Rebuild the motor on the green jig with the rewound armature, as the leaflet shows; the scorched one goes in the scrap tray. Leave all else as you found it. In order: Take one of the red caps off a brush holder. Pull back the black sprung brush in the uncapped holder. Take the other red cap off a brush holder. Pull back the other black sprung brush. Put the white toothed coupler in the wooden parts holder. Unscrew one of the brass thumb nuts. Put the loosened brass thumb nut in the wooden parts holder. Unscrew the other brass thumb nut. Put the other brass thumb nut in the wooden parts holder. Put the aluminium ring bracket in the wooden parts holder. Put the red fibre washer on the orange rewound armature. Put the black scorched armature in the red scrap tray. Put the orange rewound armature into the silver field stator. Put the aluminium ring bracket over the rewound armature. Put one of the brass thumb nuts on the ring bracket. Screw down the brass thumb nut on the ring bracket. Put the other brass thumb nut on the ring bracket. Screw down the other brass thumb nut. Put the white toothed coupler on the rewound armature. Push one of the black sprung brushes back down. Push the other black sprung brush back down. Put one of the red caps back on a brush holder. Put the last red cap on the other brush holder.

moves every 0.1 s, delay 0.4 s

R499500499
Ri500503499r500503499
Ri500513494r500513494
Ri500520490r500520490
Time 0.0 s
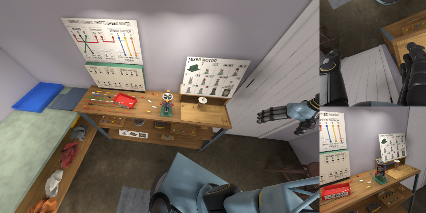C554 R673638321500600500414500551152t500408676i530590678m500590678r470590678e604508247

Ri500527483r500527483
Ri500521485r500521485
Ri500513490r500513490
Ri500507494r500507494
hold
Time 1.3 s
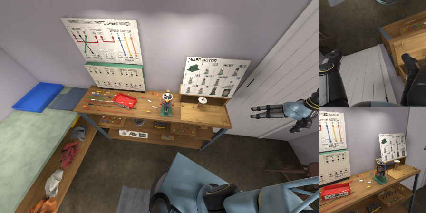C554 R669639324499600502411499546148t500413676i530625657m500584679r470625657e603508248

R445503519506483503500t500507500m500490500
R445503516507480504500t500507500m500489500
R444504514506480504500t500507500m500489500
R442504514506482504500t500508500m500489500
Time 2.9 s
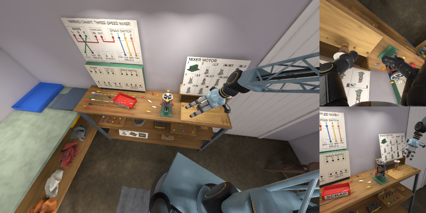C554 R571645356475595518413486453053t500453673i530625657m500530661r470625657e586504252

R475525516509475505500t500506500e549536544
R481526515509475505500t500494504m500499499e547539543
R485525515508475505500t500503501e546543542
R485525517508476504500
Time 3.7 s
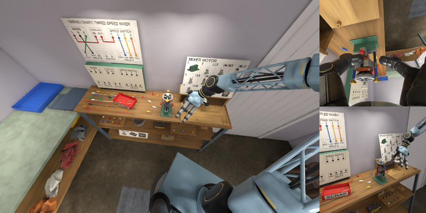C554 R545660368453588511466494406035t500467660i530625657m500525660r470625657e617525280

R496507505
R498502501501500500500
R499500499
hold
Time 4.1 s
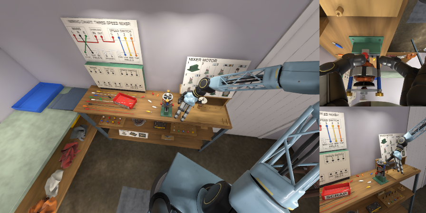C554 R538672378448585506487499401029t500472658i530625657m500525660r470625657e624540296

hold
hold
hold
R499500498
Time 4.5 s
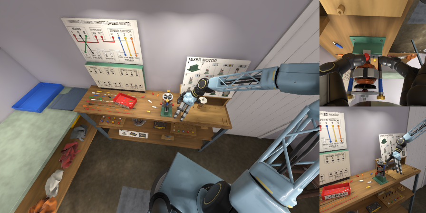C554 R537673379448585506488500401029t500472658i530625657m500525660r470625657e626543298

hold
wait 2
R494508505e504516514
R487516511500499500500e506526523
R484518514e505530526
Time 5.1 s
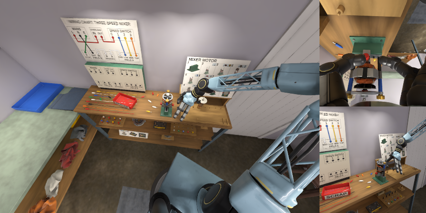C554 R537673379448585507487500401029t500472658i530625657m500525660r470625657e626543298

R483513511500499500500e503526522
R485507505e502518515
R487503502e501512510
Re501508506
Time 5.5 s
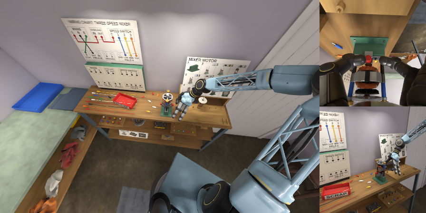C554 R534678382448585506488500401029t500472658i530625657m500525660r470625657e627548302

R498500499
hold
hold
Rt500503500m500497501
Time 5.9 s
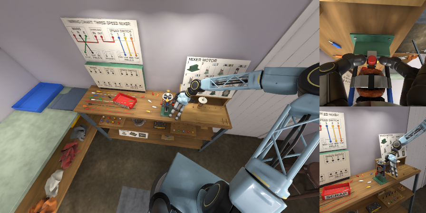C554 R528680384448585505489500401029t500472658i530625657m500525660r470625657e627554308

Rt500504500m500495501
R499501500t500504500m500495500
Rt500504500m500494500
Rt500504500m500495500
Rm500495500
Rt500500499m500498499
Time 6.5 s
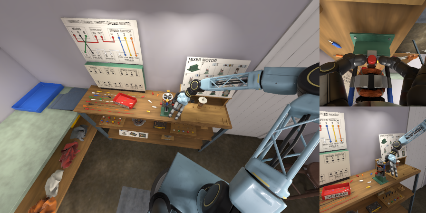C554 R528680384448585506489500401025t500474658i530625657m500522660r470625657e627554309

Rt500502497i500496503m500494496r500496503
Rt500504496i500493506m500491494r500493506
R500500499t500506497i500492506m500489494r500492506
Rt500507497i500492506r500492506
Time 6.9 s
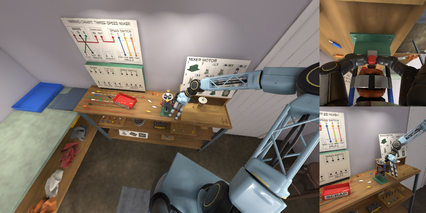C554 R528680385448585506489500401017t500478659i530625657m500517661r470625657e626554309

Ri500492506r500492506
Ri500492505r500492505
Ri500492505m500488494r500492505
Ri500492505r500492505
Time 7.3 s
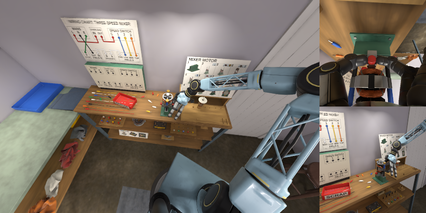C554 R528680385448585506489500401016t500477657i530619662m500517660r470619662e626554309

Ri500492505r500492505
R501500499i500492504r500492504
Ri500492504r500492504
R502500499i500493503r500493503
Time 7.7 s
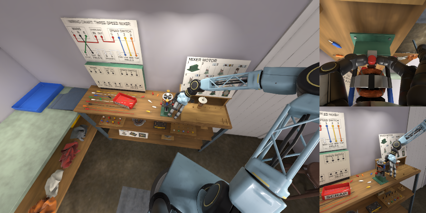C554 R528680385448585506489500401016t500478658i530609668m500517660r470609668e626554309

hold
R502500499
R502500499
hold
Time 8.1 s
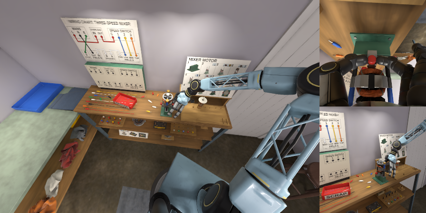C554 R528680385448585506489500401016t500478658i530599674m500517660r470599674e627554309

R502501499
R503501499
hold
R503500499
R502500499
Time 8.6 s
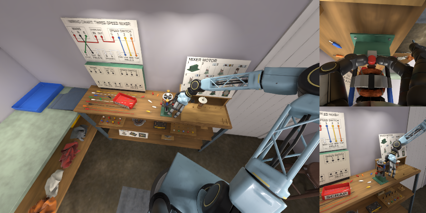C554 R529680385448585506489500401016t500478658i530595676m500517660r470595676e627554308

R504500498t500506498m500491496
R508501496t500504499i500499501m500494498r500499501
R510504487t500503499i500501500m500495498r500501500e514508494
R508508474i500503499r500503499e520509490
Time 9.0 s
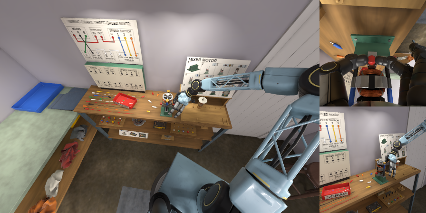C554 R530680385448585506489500401014t500478657i530595676m500515659r470595676e627554308

R505514462i500504498r500504498e518506488
R503520455
R501525461
R500529475
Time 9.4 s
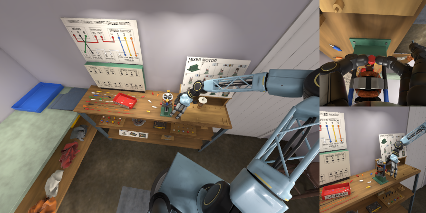C554 R533681381448585506489500401014t500478658i530595676m500516660r470595676e630554306

R500528489
R500521496
R500512499i500501500r500501500
R500506499
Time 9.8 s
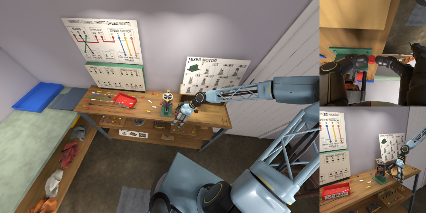C554 R535690365448585506489500401014t500478658i530599674m500516660r470599674e635554301

hold
hold
R499500499
hold
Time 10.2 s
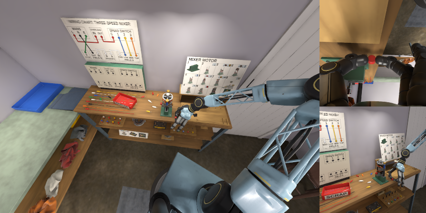C554 R535698364447585506489500401014t500478658i530600674m500516660r470600674e635559305

R499502499
hold
R500503499
R500503499
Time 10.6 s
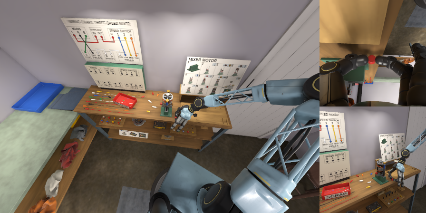C554 R535698364448585506489500401014t500478658i530600674m500516660r470600674e635559305

R500503499
R499503500
hold
R500503499
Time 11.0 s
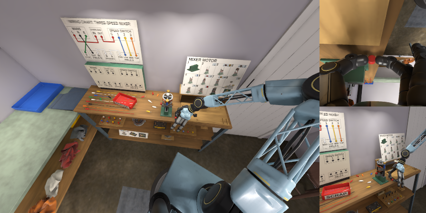C554 R535699364448585506489500401014t500478658i530600674m500516660r470600674e635559306

hold
R500500499
Ri500499500m500493496r500499500
Ri500497501r500497501
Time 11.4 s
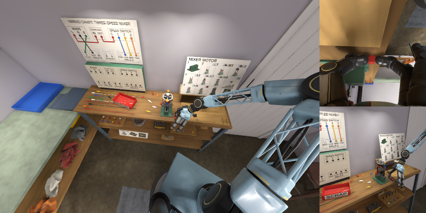C554 R535700364448585506489500401014t500478658i530600674m500516660r470600674e635560306

R499501499i500497502r500497502
Ri500497501r500497501
hold
Ri500498501m500494497r500498501
Rt500502500i500501500m500497499r500501500
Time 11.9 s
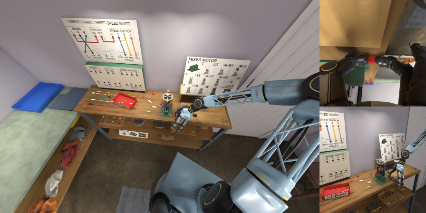C554 R535700364448585506489500401014t500478658i530598674m500515660r470598674e635560306

Rt500499500m500499500
Rm500501500
R500501499t500499500
Rt500499500m500501499
Rt500498500m500501499
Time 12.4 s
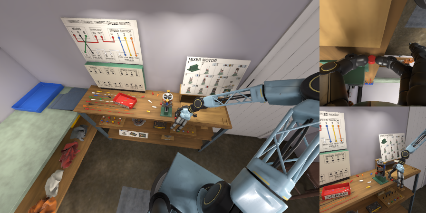C554 R535700364448585506489500401015t500478658i530596676m500516660r470596676e635560307

Rt500494500i500504498m500506499r500504498
Rt500492500i500516491m500508500r500516491
Ri500519489m500506500r500519489
Rt500495500i500518488r500518488
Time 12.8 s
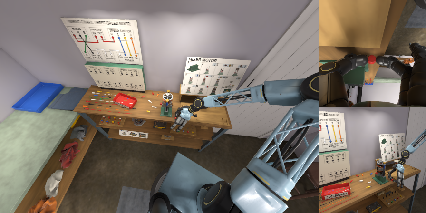C554 R535700364448585506489500401017t500477658i530596676m500517660r470596676e635560306

Ri500513490r500513490
Rt500498501i500509493r500509493
Rt500502501i500506495r500506495
hold
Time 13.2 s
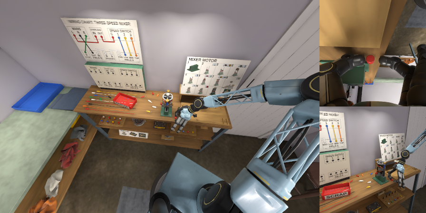C554 R535700364448585506489500401031t500470657i530613667m500524660r470613667e635560306

R499496499t500503500
R499489499t500503500
R500480502t500502500
R500472506t500502500
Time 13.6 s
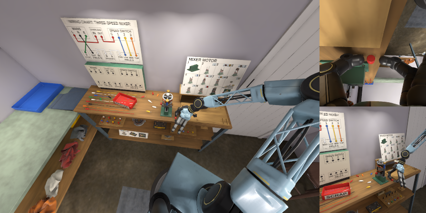C554 R535700364448585506489500401032t500469658i530624658m500525660r470624658e635560306

R501474511501500504500e518508488
R502482516501500511500e536534490
R504489519502500516500
R504491521502500517500
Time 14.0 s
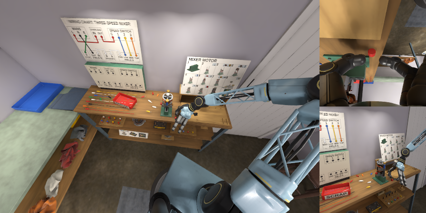C554 R535693365448585506489500401029t500472658i530625657m500525660r470625657e635557304

R503489523502500517500
R502489526503500517500
R500490524502500512500
R496492518e509535505
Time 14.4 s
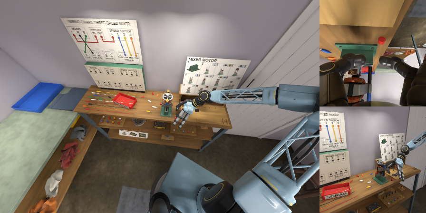C554 R535685372436576507489500401029t500473658i530625657m500525660r470625657e646565299

R495495510e504522505
hold
hold
R499501499
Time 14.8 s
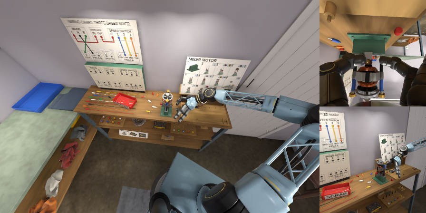C554 R536681381423563508489500401029t500473658i530625657m500525660r470625657e659589296

hold
hold
R493502500t500502500m500498500e500511505
R487503501t500506500m500494500e500518508
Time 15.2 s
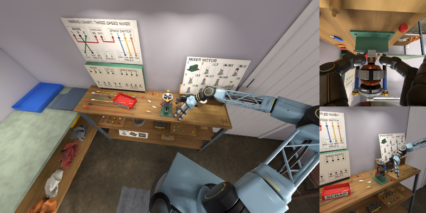C554 R535679384422562508489500401029t500473658i530625657m500525660r470625657e661593297

R487502501t500509500m500491501e500518508
R490501500t500504500m500496501e500514506
Rt500503500m500495500
R498501499t500502500
Rt500503500
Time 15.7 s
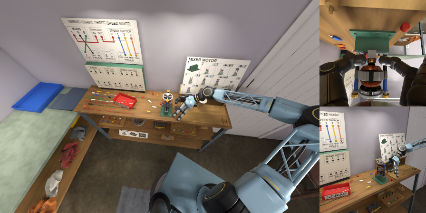C554 R533680384422562508489500401027t500474658i530625657m500524660r470625657e661596299

Rt500500499i500499501m500497499r500499501
Rt500501499i500500499m500499500r500500499
R499500499t500504500m500496500
Ri500501499m500496500r500501499
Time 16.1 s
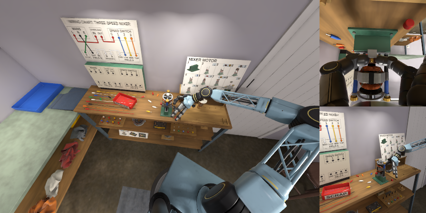C554 R530680384422562508489500401013t500480658i530625657m500516660r470625657e660598300

Rt500505500m500495500
Rt500505500m500495500
Rt500501500
R499501499t500501499i500498502m500499499r500498502
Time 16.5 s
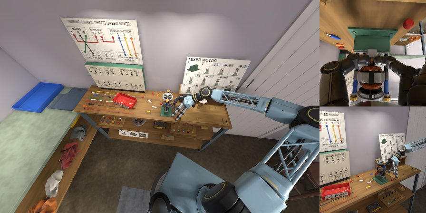C554 R530680384422562508489500401006t500483658i530624657m500513660r470624657e660598300

Rt500502497i500493506m500496496r500493506
Rt500503497i500493506m500496497r500493506
Rt500504498i500492506m500495498r500492506
R500500499i500492506m500495498r500492506
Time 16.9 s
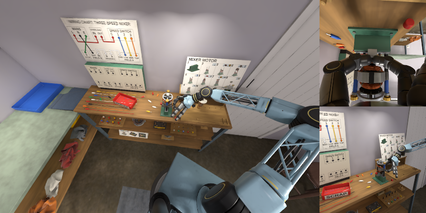C554 R530680384422562508489500401000t500485659i530625657m500509660r470625657e660598300

R502500499i500492506r500492506
R505500498i500492505r500492505
R506500498i500492505m500494497r500492505
R506500498t500504498i500492505r500492505e506514496
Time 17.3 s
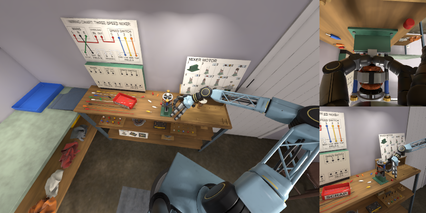C554 R530680385422562508489500401000t500485658i530616664m500508660r470616664e660598300

Ri500492505r500492505
Ri500492504r500492504
Ri500495502r500495502
Ri500496501r500496501
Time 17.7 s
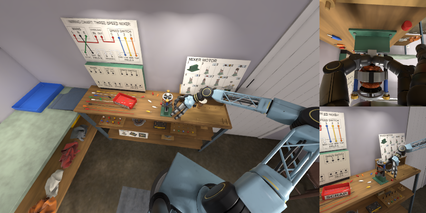C554 R532680384422562508489500401000t500486658i530606670m500508660r470606670e661598299

Ri500496501r500496501
Rt500503498i500498501m500496498r500498501
Rt500501499i500501500m500499499r500501500
Rt500499500i500503499m500501500r500503499
hold
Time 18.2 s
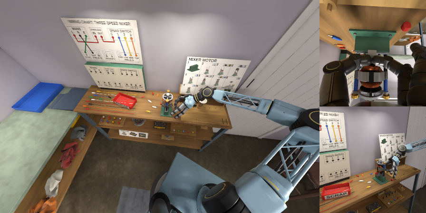C554 R533680384422562508489500401000t500486658i530597675m500508660r470597675e662600298

Rt500498500i500503499m500502500r500503499
R500501499t500495500i500514492m500506500r500514492
Rt500492500i500518489m500509500r500518489
Rt500490500i500516489m500511500r500516489
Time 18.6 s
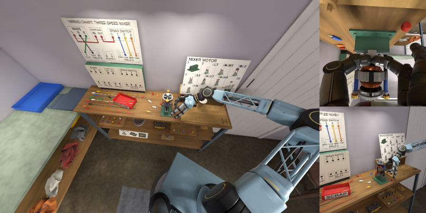C554 R533680384422562508489500401000t500486658i530597675m500508660r470597675e662600298

Rt500490500i500514490m500511500r500514490
Rt500494500i500510493r500510493
Ri500506495r500506495
hold
